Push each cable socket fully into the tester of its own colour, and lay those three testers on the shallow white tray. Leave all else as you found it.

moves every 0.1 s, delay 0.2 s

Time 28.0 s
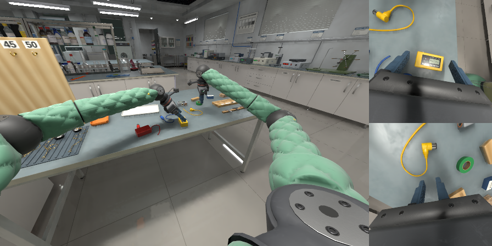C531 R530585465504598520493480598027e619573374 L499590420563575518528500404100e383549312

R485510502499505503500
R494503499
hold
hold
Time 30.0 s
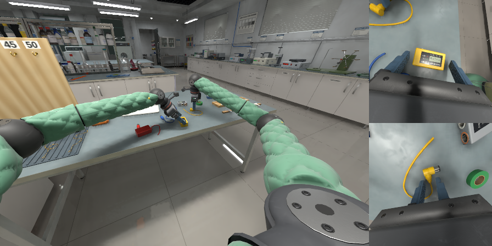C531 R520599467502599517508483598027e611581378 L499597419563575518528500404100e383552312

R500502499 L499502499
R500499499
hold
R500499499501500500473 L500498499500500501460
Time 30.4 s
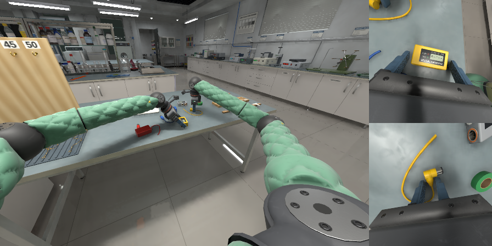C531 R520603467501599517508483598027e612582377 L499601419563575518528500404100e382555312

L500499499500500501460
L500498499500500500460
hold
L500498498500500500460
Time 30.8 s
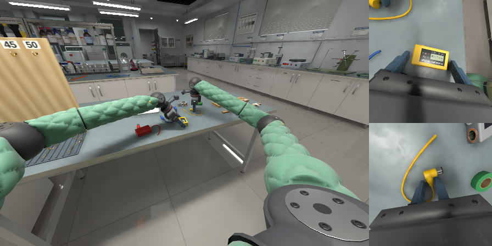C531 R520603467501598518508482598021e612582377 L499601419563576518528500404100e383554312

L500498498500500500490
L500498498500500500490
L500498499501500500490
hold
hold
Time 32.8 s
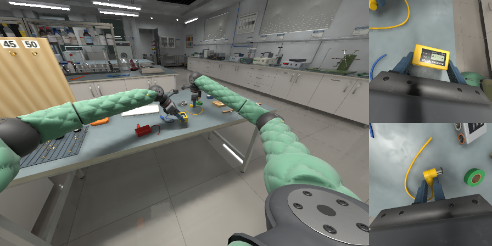C531 R520592467501598518508482598016e610578379 L499589417565575514523498403080e382550311

R506476473501469502500 L493456468493520490500
R508482469502464502500 L495470475495516492500
R508485467503462502500e528494484 L497481483497511494500
R508485466504462503500 L498491491498506497500
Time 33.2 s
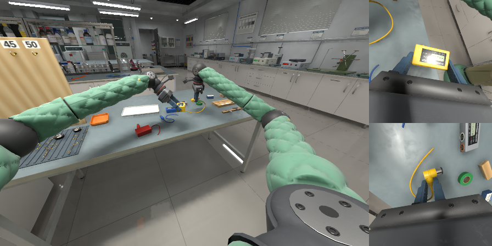C531 R522580459494598518477481596016e616574376 L496568405574567489496488401080e381551311

R508484466505462503500
R508484466506462503500
R507485466507462503500
R507485466509462503500
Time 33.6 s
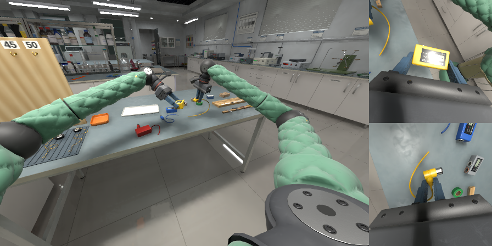C531 R526574446481597517432475569016e629571368 L495564401575563480486485402080e381553311

R508485467510463503500 L499498498
R508485469510466503500
R507486471510469503500
R505488477508476503500
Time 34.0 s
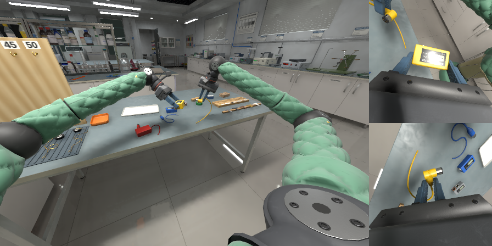C531 R529569433469594516408466521016e642567359 L495564401575563480486485402080e381554311

R503492485506484502500
R501496492503492501500
hold
hold
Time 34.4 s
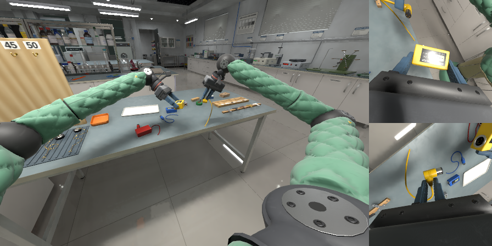C531 R531565424460591515409462483016e650562351 L495564401575563480486486402080e381554311

hold
hold
hold
R499499496500501499500 L501499498501500501500
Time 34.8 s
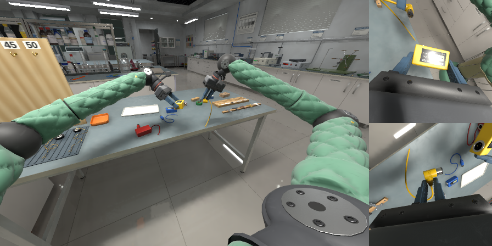C531 R531565423460590514409462481016e651561350 L495564401575563480486485402080e381554311

R498501492499503499500 L503500498502500504500
R496504487497505498500 L506500497503500507500e511485506
R495506482495507497500 L509500496504501510500
R491506478493509497500 L510500495506501512500
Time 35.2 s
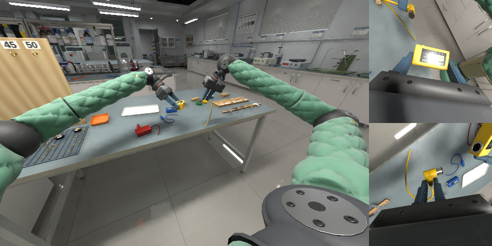C531 R531565421461591514408463484016e651561350 L496564401573566481486487402080e381552311

R487506477492511498500 L511502495506501513500
R484505479492511499500 L510501496506501512500
R483503481493510499500 L509502496505501511500
R487500485494507500500 L506500497504501508500
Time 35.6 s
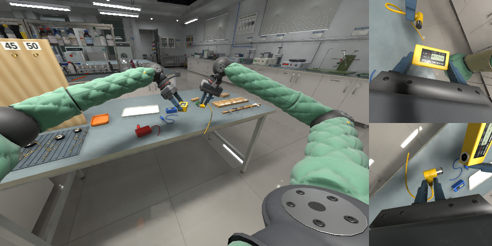C531 R527569413466593510406466501016e649563352 L500566400560578485486492401080e384543313

R490498489496505500500 L505499497503501506500
hold
hold
hold
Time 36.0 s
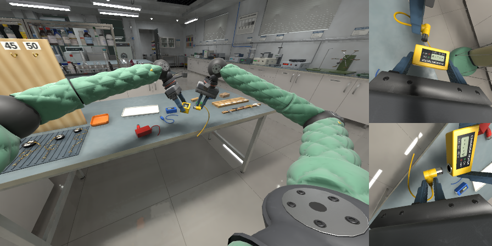C531 R522570408467594507407467513016e646565355 L503567399551585488486495401080e388536313

hold
hold
hold
R499498498
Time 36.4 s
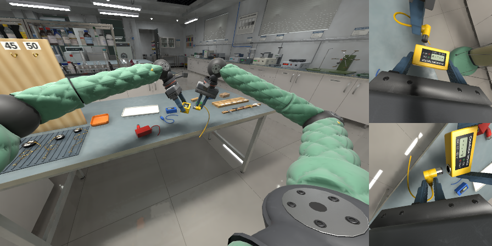C531 R522570408467594506407467513016e645565355 L503567399551585489486495401080e388535313

hold
hold
hold
hold
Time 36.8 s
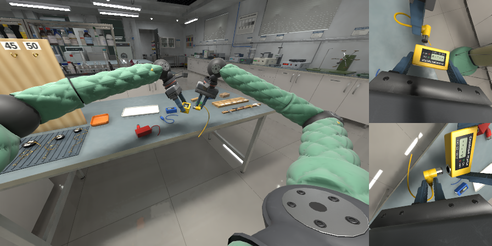C531 R521570408467594506407467513016e645565356 L503567399551585489486495401080e388535313

hold
hold
hold
R496498500
R493498500499500501500
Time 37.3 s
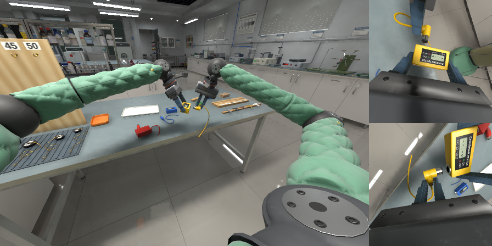C531 R521570408467594506407467512016e645565356 L503567399551585489486495401080e388535313

R492498500
R493497500
R494497500
R494497499501501500500 L501498498
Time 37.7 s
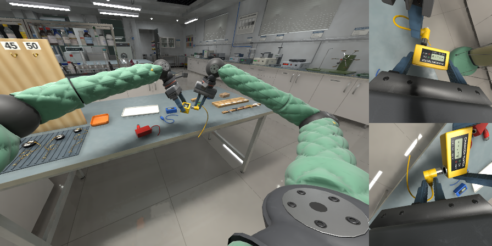C531 R519570409466594505407466513016e643566357 L503567399551585488486495401080e388535313

R495497499
R495497499500501500500 L501499498
hold
hold
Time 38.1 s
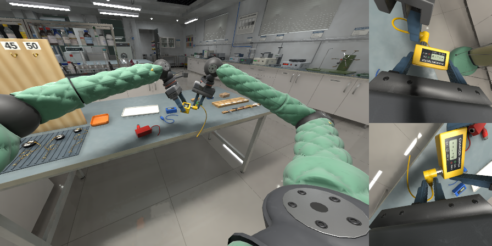C531 R517570409467594506407466513016e641568359 L503567399551585489486495401080e388535313

L502499498500501499500
hold
hold
R495497499500501501500 L503499498
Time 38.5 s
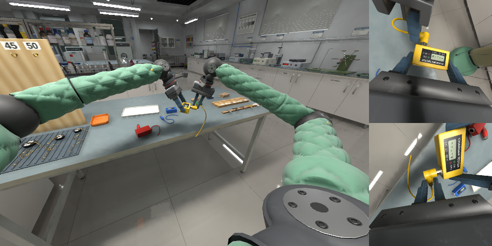C531 R517570409467594506407467514016e640568360 L503567399551585489486495401080e388535313

R492497499499503502500 L504499498500501499500
R491497499499503502500 L504500497
R491497499500503502500 L506501497
R492497499500503502500 L507501497500502498500
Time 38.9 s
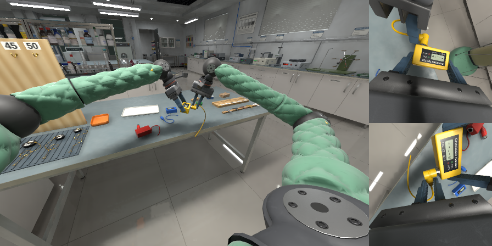C531 R516570409467594506407466516016e640568361 L503567399551585488486495401080e388535313

R494497498
L507500497
R495497498500501503500
hold
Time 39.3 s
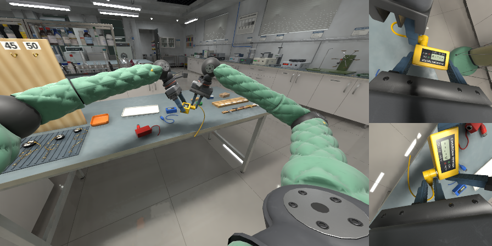C531 R515570409467594507408467518016e638569361 L503567399551585488485495401080e388536313

hold
R496497498500498501500 L504499497500501499500
R498497498501495500500 L501498498500500500500
R499497498501495500500 L500497498
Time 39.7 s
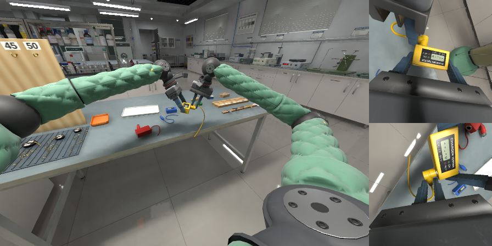C531 R515570409467594507408466518016e639569361 L503567399551585488485495401080e388536314

R500497498501496500500 L499497499500500500500
R500497498501497500500
hold
R500498498 L498498499
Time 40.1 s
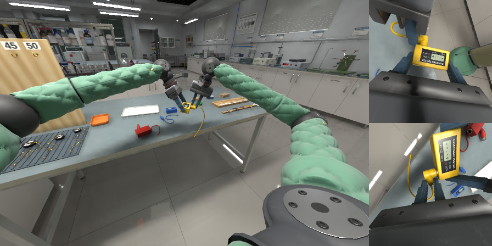C531 R515569409467594506407466513016e638569362 L503567399551585488486495401080e389535313

hold
R500498498500500500510
R500498498500500500505 L499498499
R499498498500501500500 L500498499
hold
R499497498 L501499498
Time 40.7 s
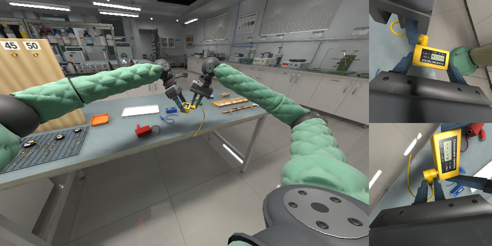C531 R515570409467594506407466512016e638569362 L503567399551585488486495401080e389535313

R502492498
R504485498500499500500 L500499499
R506477500501497500500 L493500503500497501500
R506474503502493498500 L483502510500491504500
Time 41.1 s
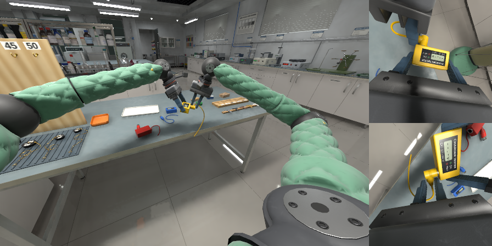C531 R515569409467594506407467513020e638569362 L503567399551585489486495401080e388535313

R499485511505486494500e482502515 L471499520501484506500
R489498519507479491540 L459499528502478507500e494482492
R481509526508473488540 L449499535504473508500
R476515530508470486540e458506528 L445497537505470508500
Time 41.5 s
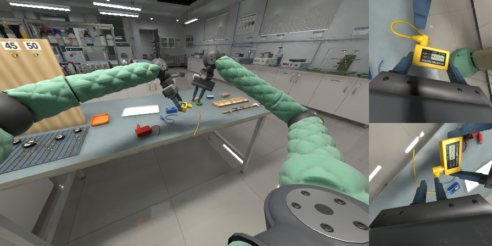C531 R517561412470595506405470502021e634568365 L496567404548588495498495400080e386532312

R475518531507468485532e463492524 L445497537505470506500
R475518531506467485500e464486522 L445497537507469505500
R475518531505467486500e466480520 L444497538508469503500
R475519531504467486500e465479519 L444497538509469502500
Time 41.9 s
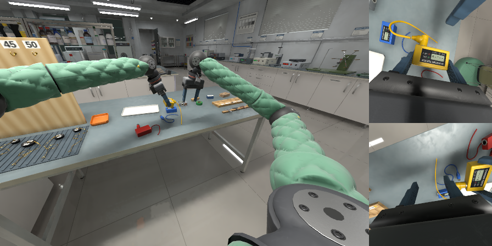C531 R508567424486599507409490459065e619568375 L475567419536592517539502408080e381521306

R476518532502467485500e461479519 L443497538509469500500
R474518532500466485500e457479519 L445495538511470499500e502499502
R474519533499466485500e454477517 L443496538512470498500e504500503
R475518532498467485500e452482516 L444497537513471497500
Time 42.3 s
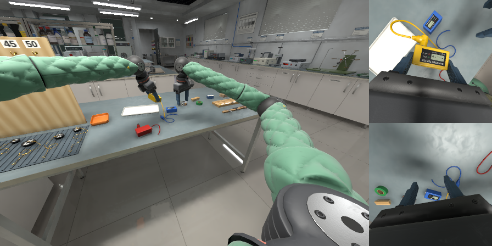C531 R498575438503600508438508422065e605558383 L452566436521589540574512434080e379515302

R475517532496467485500e448480515 L444494538514471496500
R476517531495468485500e447484513 L445495536515472494500
R477516530494470486500e446485511 L444495537517472493500
R478515526494473487500e447488509 L446497535517474493500
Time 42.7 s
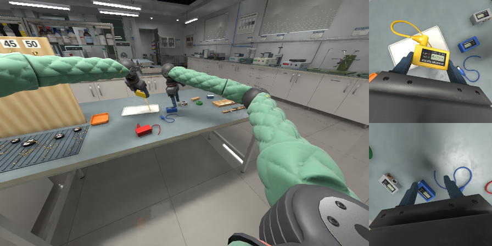C531 R487583451520598509485512402065e587549389 L428566452503580560595516473080e379512301

R484510520495480490500e457493506 L453502529515478493500
R490507513497486494500e469499504 L461510521511482493500
R496502506498493497500 L475525508503488494500
L489538496496493495500
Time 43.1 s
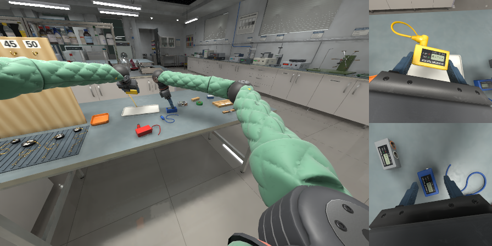C531 R479590463534593510524502403065e570543392 L406566467486566574599507512080e382514303

L499545487492497496500
L502545484490499497500
L503535486491500498500
L503522491494500499500
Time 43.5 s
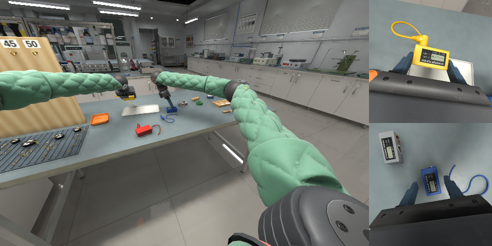C531 R478591464536593511530499405065e567542392 L399580468482569570597500525080e382522305

L502509494496500499500
R499498498 L501502497
L500498498500500500500
hold
